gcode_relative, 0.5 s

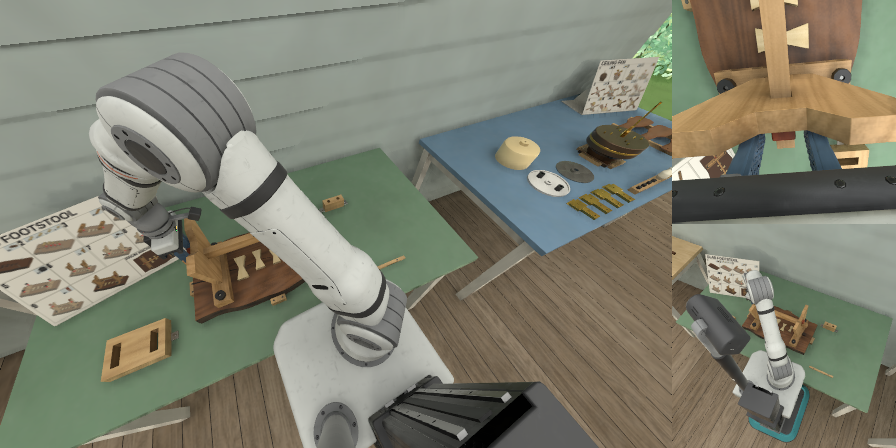R 453 348 214, 0 0 -100, -100 7 0, 39. Base. Camera -12 117 777, 52 -27 -81, -46 -89 0

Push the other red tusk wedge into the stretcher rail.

G91 G1 X-0.7 Y2.8 Z21.5 A0.0 B0.0 C0.0 S38.9
